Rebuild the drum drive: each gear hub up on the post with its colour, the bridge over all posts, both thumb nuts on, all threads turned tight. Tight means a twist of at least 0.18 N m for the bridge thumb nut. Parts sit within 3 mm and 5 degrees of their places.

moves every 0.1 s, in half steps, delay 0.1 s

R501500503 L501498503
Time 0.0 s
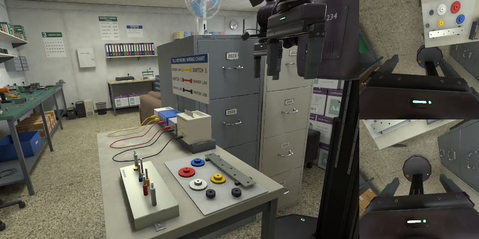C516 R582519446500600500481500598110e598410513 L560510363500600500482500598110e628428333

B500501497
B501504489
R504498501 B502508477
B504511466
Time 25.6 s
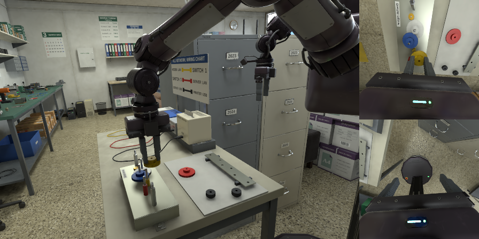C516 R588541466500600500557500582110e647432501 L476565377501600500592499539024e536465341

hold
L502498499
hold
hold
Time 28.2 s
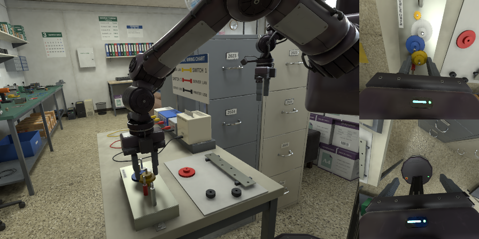C516 R588541466500600500557500582110e647432501 L474575376500600500592500539040e533469343

L534446527
L552466545
L564496557
L565526559
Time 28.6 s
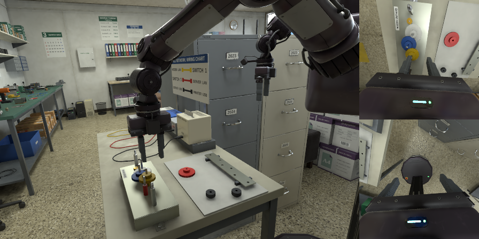C516 R588541466500600500557500582110e647432501 L480564382500600500592500539040e536464341

L562546556
L557554551
L553552547
L546540541
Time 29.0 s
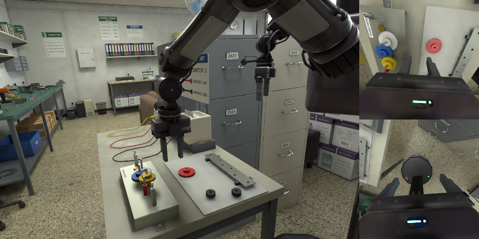C516 R588541466500600500557500582110e647432501 L492572393500600500592500539040e534466343

L539528533
L527516523
L517508514
L509502507
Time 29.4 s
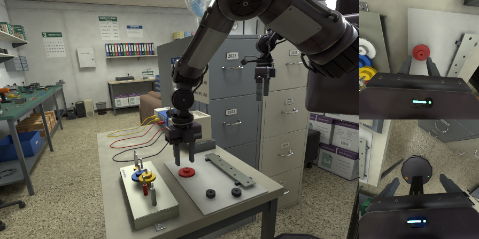C516 R588541466500600500557500582110e647432501 L501581402500600500592500539040e531468348

hold
hold
L502510499
L502522499
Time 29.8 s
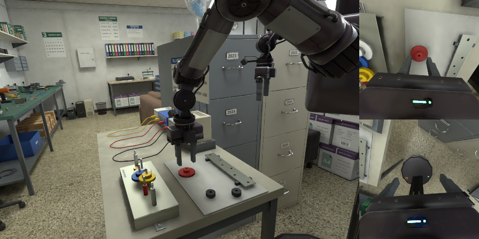C516 R588541466500600500557500582110e647432501 L502581403500600500592500539040e531468348

L501526502
L501526502
L503520501
L504510500
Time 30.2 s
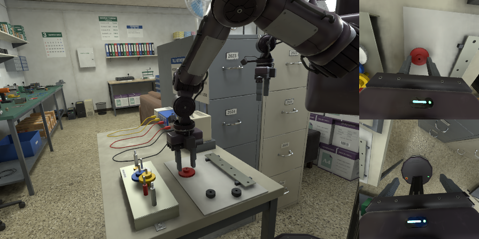C516 R588541466500600500557500582110e647432501 L502587403500600500592500539040e529471350

L502502499
hold
hold
L503498501500500500460
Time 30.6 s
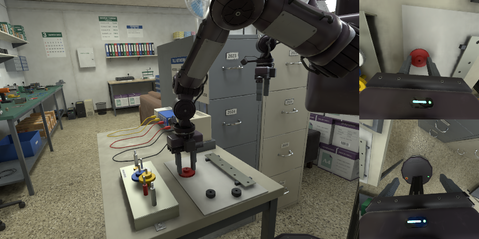C516 R588541466500600500557500582110e647432501 L502589403500600500592500539040e528471351

hold
hold
hold
hold
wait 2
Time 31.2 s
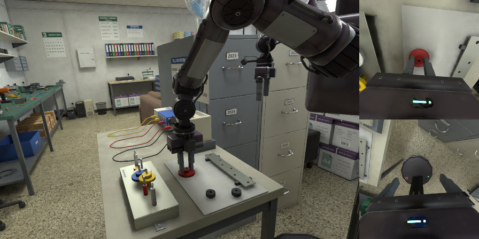C516 R588541466500600500557500582110e647432501 L502589403500600500592500539023e528471351

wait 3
L503484501
L502470499
L499452494
L494440487
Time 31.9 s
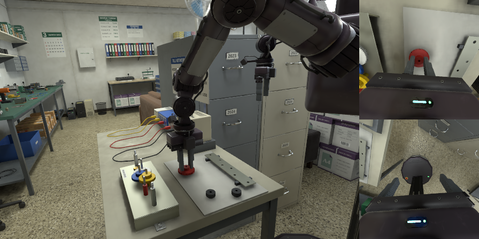C516 R588541466500600500557500582110e647432501 L502586403500600500592500539023e529470350

L481434471
L468436453
L456444439
L451456432
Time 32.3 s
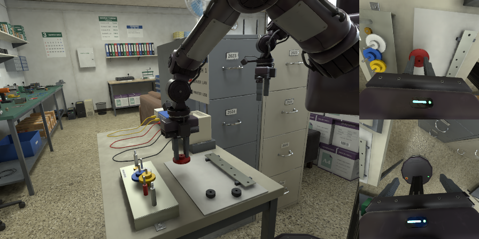C516 R588541466500600500557500582110e647432501 L497572397500600500592500539023e535466342

L450466430
L449474428
L447484429
L451494432
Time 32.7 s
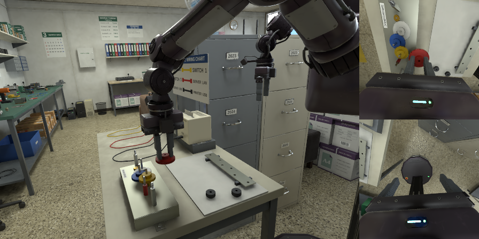C516 R588541465500600500557500582110e647432501 L485564381500600500592500539023e539465336

L459502441
L469506454
L481504471
L491500484
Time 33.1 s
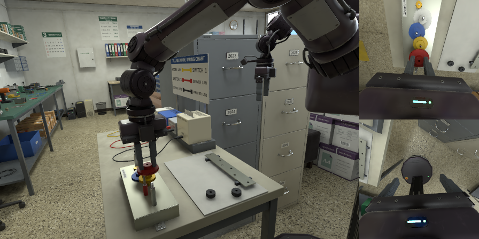C516 R588541465500600500557500582110e647432501 L476565369500600500592500539023e538466336

L497498493
hold
hold
hold
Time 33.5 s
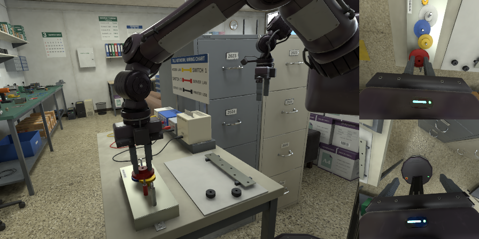C516 R588541466500600500557500582110e647432501 L474565366500600500592500539023e538467336

L504500500
L505502502
L504506500
L503510501
L503516501
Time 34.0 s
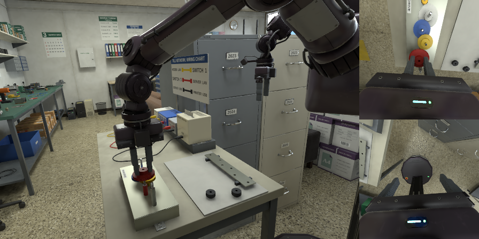C516 R588541466500600500557500582110e647432501 L474567366500600500592500539023e537467336

L503520501
L504522500
L504518500
L504514498
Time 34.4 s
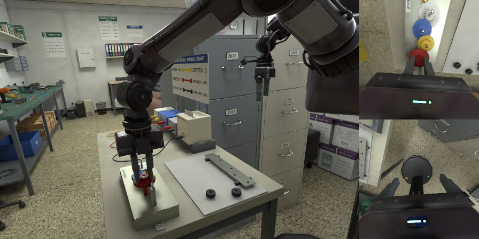C516 R588541466500600500557500582110e647432501 L474571366500600500592500539023e536469337

L503508501500500500517
L503502501
hold
hold
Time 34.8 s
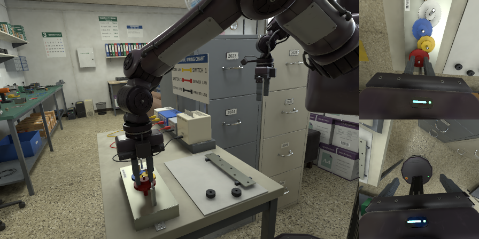C516 R588541466500600500557500582110e647432501 L474573366500600500592500539023e536470337

hold
hold
hold
hold
L504478500500500500512
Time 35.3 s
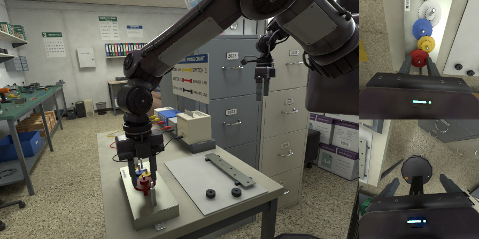C516 R588541466500600500557500582110e647432501 L474574366500600500592500539040e536470337

L511458504
L530450518
L553456531
L574476544
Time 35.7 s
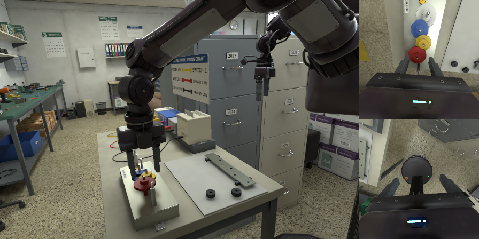C516 R588541466500600500557500582110e647432501 L476567368500600500592500539052e538467335

L589498553
L592508556
L592512556
L592514556e500500500
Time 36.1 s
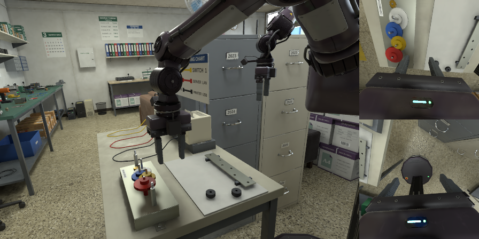C516 R588541466500600500557500582110e647432501 L494565379500600500592500539052e543468329

L592514556
L592512556
L592514556
L587518554
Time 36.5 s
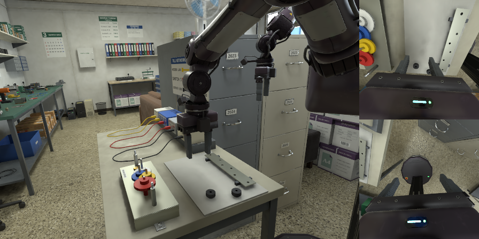C516 R588541466500600500557500582110e647432501 L514568391500600500592500539052e542467330

L581520550
L569518542
L553518531
L536514522
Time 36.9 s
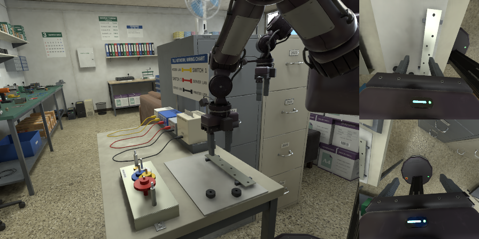C516 R588541466500600500557500582110e647432501 L531573402500600499592500539052e537464339

L523508512
L511502506
hold
hold
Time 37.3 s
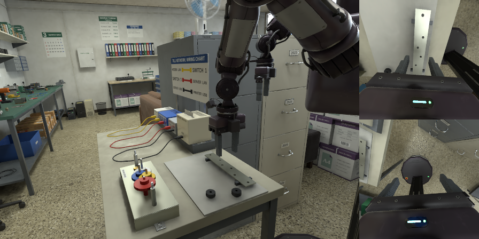C516 R588541466500600500557500582110e647432501 L537575405500600500592500539052e535464344

hold
L502508499
L502518499
L500526500
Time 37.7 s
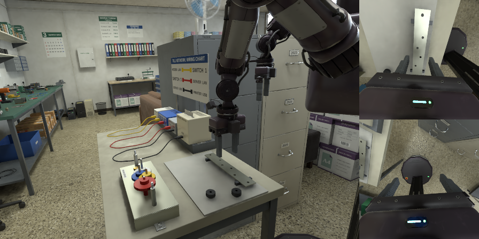C516 R588541466500600500557500582110e647432501 L537576405500600500592500539052e535464344

L500532500
L503534501
L503532501
L503528501
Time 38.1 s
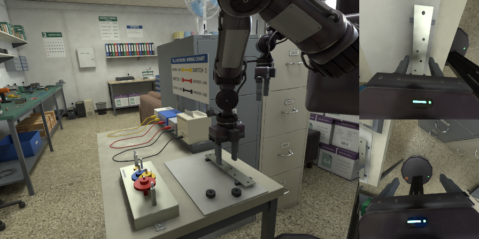C516 R588541466500600500557500582110e647432501 L536584405500600500592500539052e532467348

L504524498
L502516499
L503508501
hold
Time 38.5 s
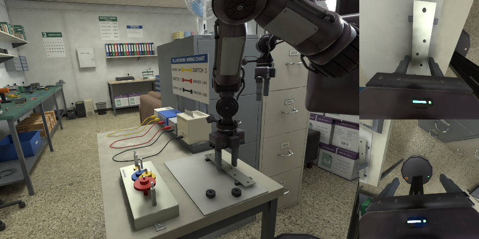C516 R588541466500600500557500582110e647432501 L536589405500600500592500539052e530469350

hold
L502498499501500502460
L502498499501500502460
L503498501500500500460
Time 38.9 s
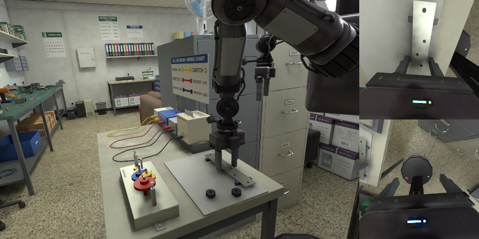C516 R588541466500600500557500582110e647432501 L536589405500600500592500539052e529469351

L503498501500500500460
L503498501500500500490
L503498501500500500490
L502498499500500500490
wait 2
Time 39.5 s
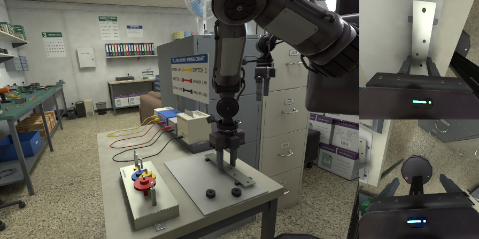C516 R588541466500600500557500582110e647432501 L536589405500600500592500539039e529469350

hold
hold
L503498501
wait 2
L503486501
L503472501
L503456501
L502440499
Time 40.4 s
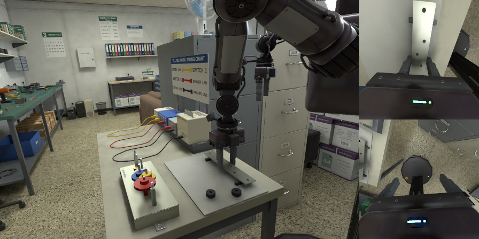C516 R588541466500600500557500582110e647432501 L536587405500600500592500539039e530468349

L497422497
L491414493
L465424485
L439444476
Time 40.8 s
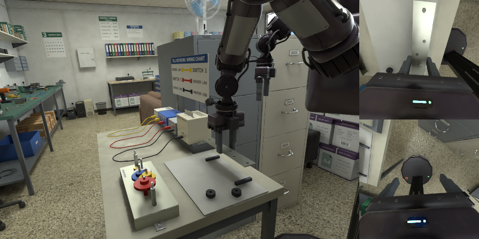C516 R588541466500600500557500582110e647432501 L535570405500600501592500539039e537463340

L421470469
L412490464
L410498463
L410498463
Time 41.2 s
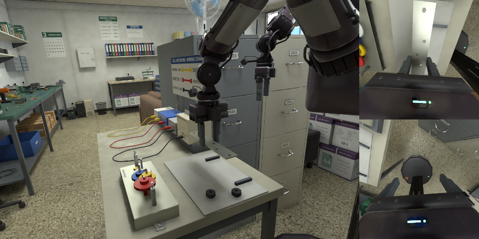C516 R588541466500600500557500582110e647432501 L518563398500600501592499539039e541463334

L412498464
L412498462
L412500462
L411502465
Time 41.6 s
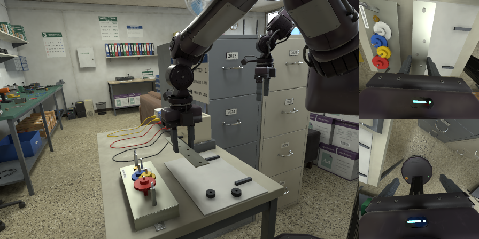C516 R588541466500600500557500582110e647432501 L498563390500600500592499539039e540464336

L418504466
L426504471
L439504476
L453502481
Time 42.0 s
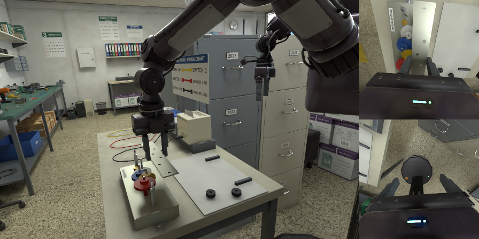C516 R588541466500600500557500582110e647432501 L481565383501600500592499539039e536464342

L470500487
L483498492
L494496496
hold
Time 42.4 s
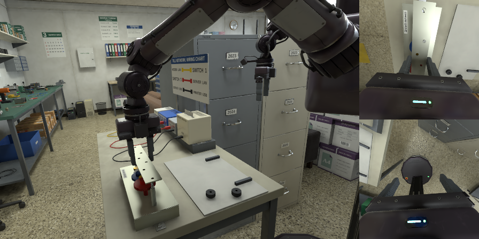C516 R588541466500600500557500582110e647432501 L471566379500600500592500539039e533465346

hold
hold
L504500500
L504504500
L503506501
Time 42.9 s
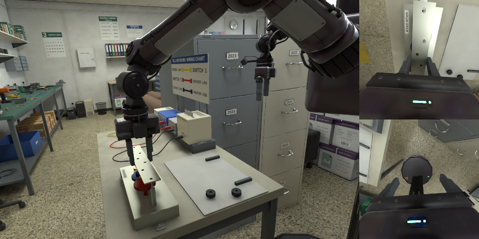C516 R588541466500600500557500582110e647432501 L470566379500600500592500539039e533465347

L503504501
L503504501
L504506500
L504508500
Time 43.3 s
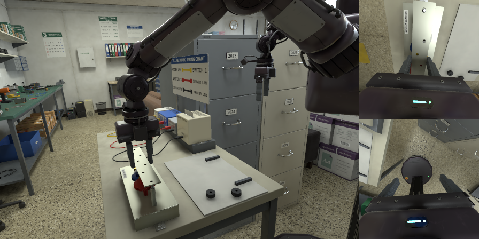C516 R588541466500600500557500582110e647432501 L470568379500600500592500539039e532466347

L504508500
L503506501
L503506501
L504504500
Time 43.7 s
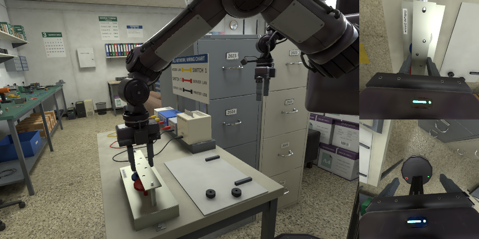C516 R588541466500600500557500582110e647432501 L470570379500600500592500539039e532467347

L504504500500498500513
hold
L502498499500500500500
hold
